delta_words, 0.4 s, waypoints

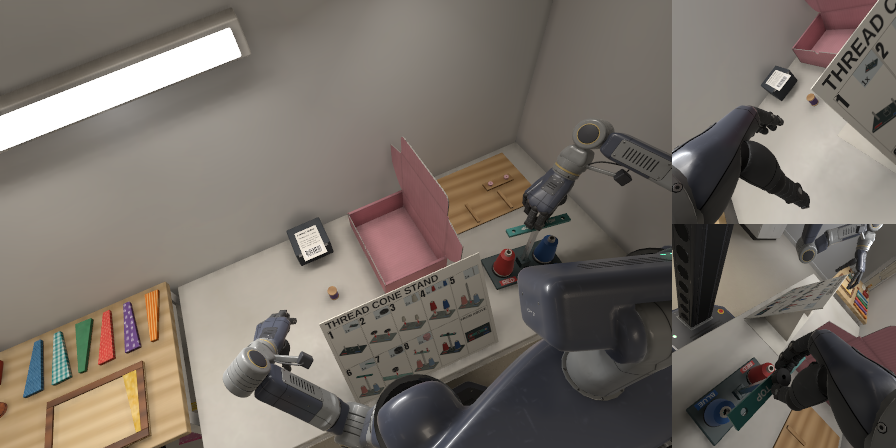R 365 910 564, 1 100 0, -80 1 -60, 19, tips 14 30 124, 23 63 125, 7 66 125, -10 40 63, -21 40 56. L -280 933 294, 0 100 0, -1 0 -100, 96, tips 15 12 123, 21 -106 124, 4 -106 125, -13 -107 122, -28 -104 102. Base. Camera 1151, -15 82 55, 98 18 0

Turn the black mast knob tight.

R right 1 cw 49 close 15t503516495i499493498m499491496r500500496l501501498 L right 0 tipaway 0 B500500500
